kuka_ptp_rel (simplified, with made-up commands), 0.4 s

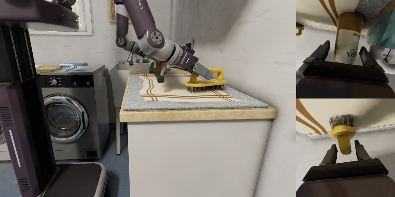R joints 19 79 16 61 -46 -43 20, 683 -285 967, 85 22 -48, -25 97 0, 56. L joints -11 60 36 87 1 -69 1, 573 93 990, 90 -16 -41, 17 99 -1, 94. Torso joints 901. Camera 448 -874 1064, 6 95 -30, 100 -7 0

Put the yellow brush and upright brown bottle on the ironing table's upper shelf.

R: PTP_REL {A1 -0.85, A2 4.16, A3 -2.26, A4 -4.52, A5 -0.52, A6 1.88, A7 2.02}
L: PTP_REL {A1 0.07, A2 2.34, A3 -2.40, A4 -3.94, A5 -0.05, A6 3.99, A7 -0.06}
